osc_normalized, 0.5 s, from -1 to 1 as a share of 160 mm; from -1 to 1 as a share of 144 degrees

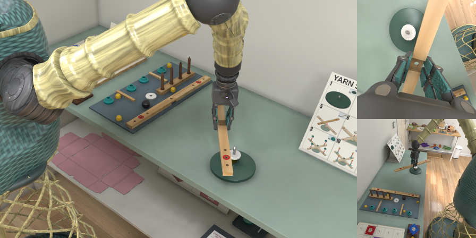R 651 -310 153, 0 0 -100, -81 59 1, 30. Base. Camera -237 -1224 1109, 49 63 -60, 80 -60 2

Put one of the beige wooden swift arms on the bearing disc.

[-0.011, -0.206, -0.106, 0.001, 0.002, 0.014, 0.99, 0.000, 0.000, 0.000]
